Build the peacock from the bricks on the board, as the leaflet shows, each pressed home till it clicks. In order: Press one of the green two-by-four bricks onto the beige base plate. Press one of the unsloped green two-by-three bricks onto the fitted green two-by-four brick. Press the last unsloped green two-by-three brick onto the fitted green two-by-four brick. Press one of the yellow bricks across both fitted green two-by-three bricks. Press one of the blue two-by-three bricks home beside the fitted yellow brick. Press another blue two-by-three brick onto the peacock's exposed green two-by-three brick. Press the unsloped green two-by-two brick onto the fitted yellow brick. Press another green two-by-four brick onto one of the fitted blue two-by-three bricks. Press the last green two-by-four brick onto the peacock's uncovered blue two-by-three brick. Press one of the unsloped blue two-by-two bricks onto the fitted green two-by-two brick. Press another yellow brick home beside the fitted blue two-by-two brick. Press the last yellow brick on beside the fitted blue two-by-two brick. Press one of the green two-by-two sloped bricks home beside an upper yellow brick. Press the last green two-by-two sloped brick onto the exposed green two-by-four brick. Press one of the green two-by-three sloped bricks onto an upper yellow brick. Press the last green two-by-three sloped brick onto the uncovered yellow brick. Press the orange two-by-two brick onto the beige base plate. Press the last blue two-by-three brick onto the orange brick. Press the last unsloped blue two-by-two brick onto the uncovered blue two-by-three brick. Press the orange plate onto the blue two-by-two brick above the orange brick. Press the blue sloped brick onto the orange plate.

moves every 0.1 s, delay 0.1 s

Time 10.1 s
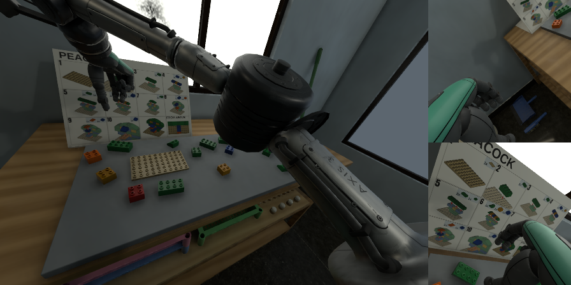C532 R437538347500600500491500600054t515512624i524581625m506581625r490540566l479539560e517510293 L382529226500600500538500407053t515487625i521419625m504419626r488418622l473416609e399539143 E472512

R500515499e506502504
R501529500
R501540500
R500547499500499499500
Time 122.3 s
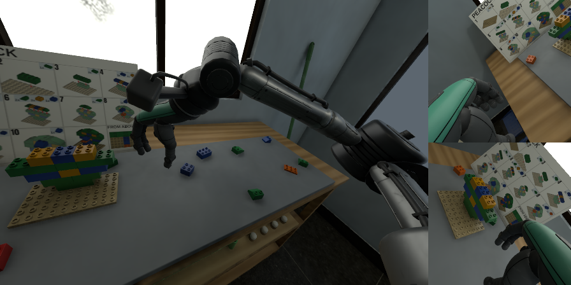C532 R487551309499600501409499541054t515512625i523581626m506581625r490539565l478539559e594528299 L382530226500600500538500407053t515487625i521419625m504419626r488418622l473416609e399539143 E472512

R568516507500478499500
R568516507499478499500
R568516507499477499500
R568516508499477499500
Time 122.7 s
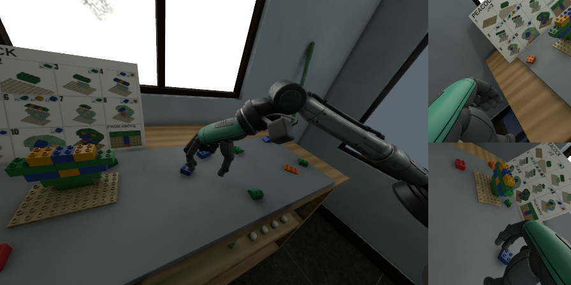C532 R516558312499600501400499508054t515512625i523581626m506581625r490540566l478539559e616533280 L382530226500600500538500407053t515487625i521419625m504419626r488418622l473416609e399539143 E472512

R566516507499478499500e522503466
R561515506499480499500e516503473
R546511505500485499500e509503483
R530506503500490499500
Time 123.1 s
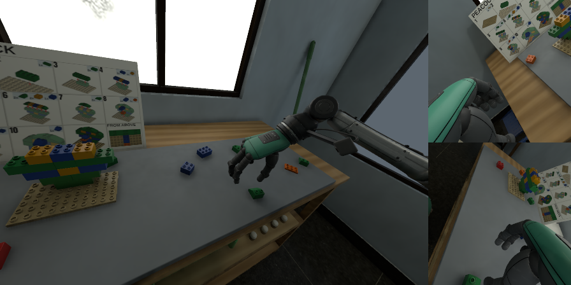C532 R542563315499600501402499478054t515512625i523581626m506581625r490540566l478539559e624533266 L382529226500600500538500407053t515487625i521419625m504419626r488418622l473416609e399539143 E472512

R515504501
R504502500499498499500
R500501500
hold
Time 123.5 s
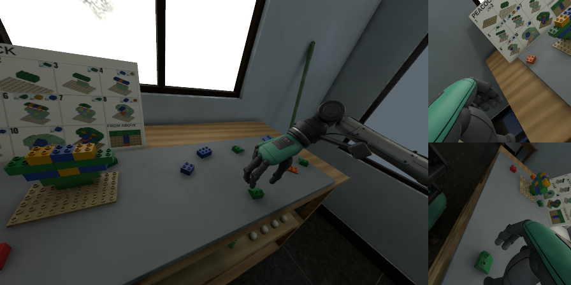C532 R547565315499600500404499471054t515512625i523581626m506581625r490540566l478539559e624533266 L382529226500600500538500407053t515487625i521419625m504419626r488418622l473416609e399539143 E472512

R500501500t500503500i500497500m500497500
R499507499500499499500t500505500i500495500m500495500
R498515499500498499500
R498520500500498500500t499505500i500495500m500495500
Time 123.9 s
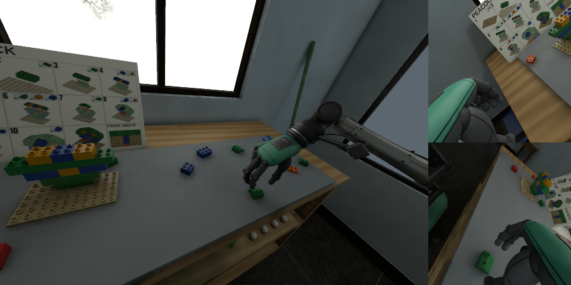C532 R547567315500600500405500470047t516515625i523578626m506578625r490540566l478539559e624533266 L382529226500600500538500407053t515487625i521419625m504419626r488418622l473416609e399539144 E472512

R499520500t499504500i500494500m500495500
R500513500t500504500i500494500m500495500
Rt500505500i500494500m500495500
R500500500t500505500i500494500m500495500
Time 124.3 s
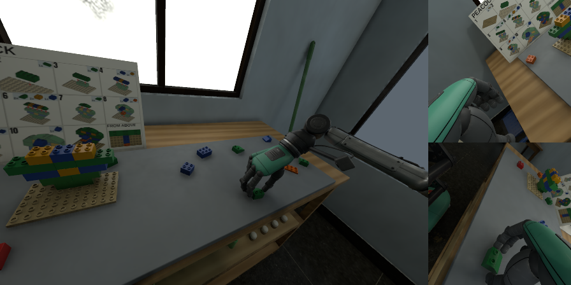C532 R547574315500600500405500469036t515520625i523571626m506572625r490540566l478539559e624533266 L382529226500600500538500407053t515487625i521419625m504419626r488418622l473416609e399539143 E472512

R500500500t500505500i500494500m500495500
Rt500505500i500494500m500495500
Rt500501500i500499500m500495500
Rt500507499i500496499m500498499
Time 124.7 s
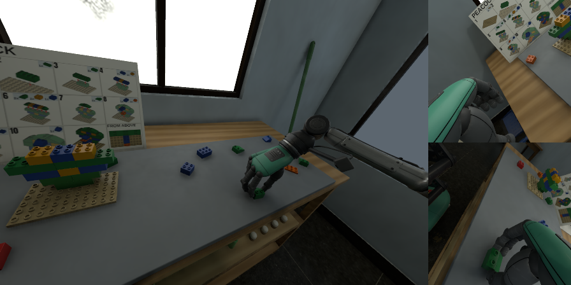C532 R547574315500600500405500469028t515522625i524566626m506566626r490540566l478539559e624533266 L382529226500600500538500407053t515487625i521419625m504419626r488418622l473416609e399539144 E472512

Rt501516495i499492497m500495497r500500498l500501498
Rt502526492i498488496m500491496r500500497l501501497
Rt503526492i498487496m500489496
R500498500i498486496r500500497l501501498
R498492500500501500500r500500497l500500498
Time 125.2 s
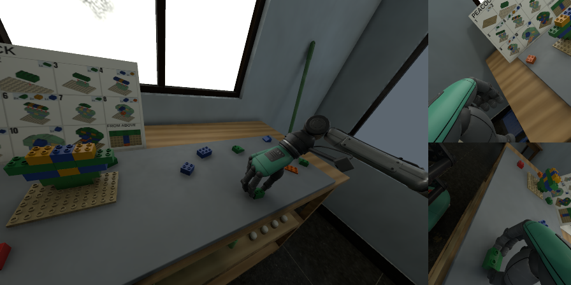C532 R547574315500600500405500469026t515525624i523566626m506567625r490540563l479540557e624533266 L382529226500600500538500407053t515487625i521419625m504419626r488418622l473416609e399539143 E472512

R494485500500503500500l500500498
R480479499500508500500r500500497l500500498
R465477499500514500500
R450480500500521500500r500501497l500501498
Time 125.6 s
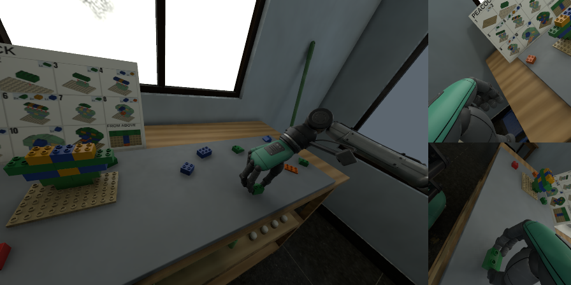C532 R541567315500600500403500477026t514525624i524565626m506566625r491540559l479540554e622533270 L382529226500600500538500407053t515487625i521419625m504419626r488418622l473416609e398539144 E472512

R441485500500525500500
R436487500501527501500
R435488499501528501500r499501499l500501498e469496540
R434488498501528501500e460492543
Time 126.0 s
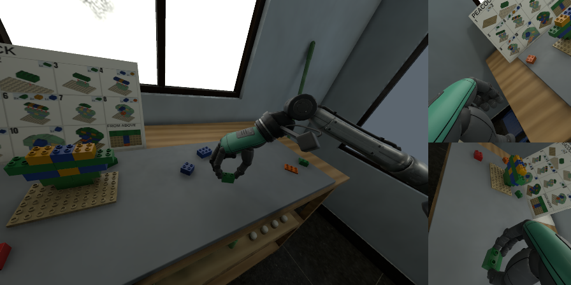C532 R516561315501600500401501515025t514525624i524565626m506566625r491541557l478541552e612532285 L382529226500600500538500407053t515487625i521419625m504419626r488418622l473416609e399539143 E472512

R434487499501528500500e450490545
R435488499501527500500t504525492r500501499e441486542
R435489499501528501500e433483536
R435488499502528501500e427479528
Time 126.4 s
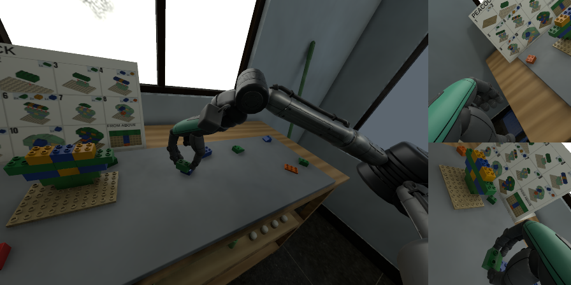C532 R488556315501600499415501553025t515525624i524566626m506566625r490542556l478542551e586526303 L382529226500600500538500407053t515487625i521419625m504419626r488418622l473416609e399539143 E472512

R435488499502528500500e422479520
R438489499501527500500e422480510
R443491499501525500500e426481500
R458492500501518500500
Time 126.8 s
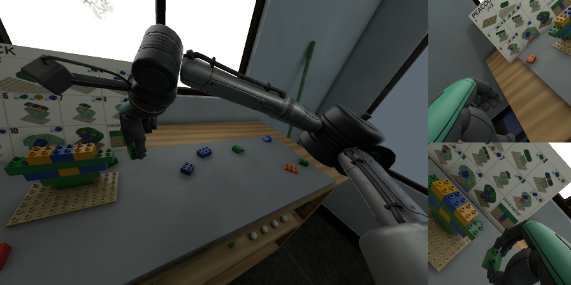C532 R461551314501600499443501582025t515525624i524566626m506566625r490542556l478542551e554518307 L382529226500600500538500407053t515487625i521419625m504419626r488418622l473416609e399539143 E472512

R474495500501512500500
R489498500501506500500
hold
R500500501
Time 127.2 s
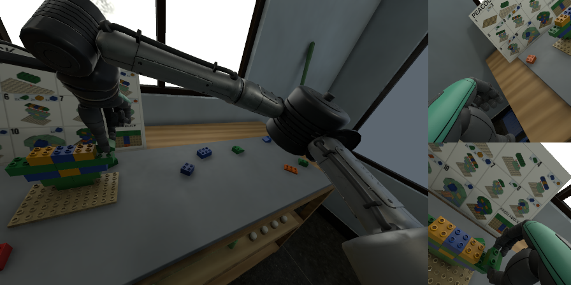C532 R451549315501600500456500590025t515525624i524566626m506566625r490542556l478542551e544516306 L382530226500600500538500407053t515487625i521419625m504419626r488418622l473416609e399539143 E472512

hold
hold
R499502499501501501500
R497504498501503502500
